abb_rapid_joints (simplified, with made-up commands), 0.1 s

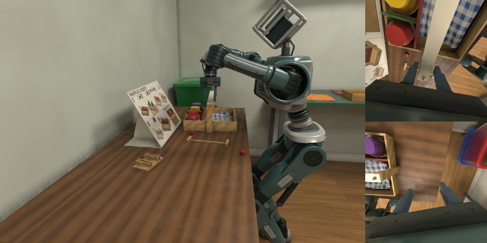R joints 121 72 -103 94 101 -105 2, 427 -423 1031, 1 1 -100, 35 -94 0, 68. L joints 112 9 -100 94 110 -97 -4, 398 18 976, -2 25 -97, -100 -8 0, 40. Torso joints 325. Base. Camera 245 1287 1248, 23 -93 -30, -97 -23 -3
T_ROB_R: MoveAbsJ [120.8,72.0,-102.9,94.2,100.9,-104.8,2.5], v10, fine, tool0;
T_ROB_R: g_MoveTo 67.8;
T_ROB_L: MoveAbsJ [111.8,9.1,-100.5,93.9,110.3,-96.5,-4.3], v10, fine, tool0;
T_ROB_L: g_MoveTo 40.0;
Set_torso [324.6];
Set_base [0.0,0.0,0.0];

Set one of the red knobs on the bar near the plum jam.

T_ROB_R: MoveAbsJ [120.8,71.9,-102.9,94.4,100.8,-104.7,2.6], v10, fine, tool0;
T_ROB_L: MoveAbsJ [114.2,17.4,-96.4,100.8,112.7,-96.0,-5.4], v400, fine, tool0;
Set_torso [325.5];
Set_base [0.0,0.2,0.0];
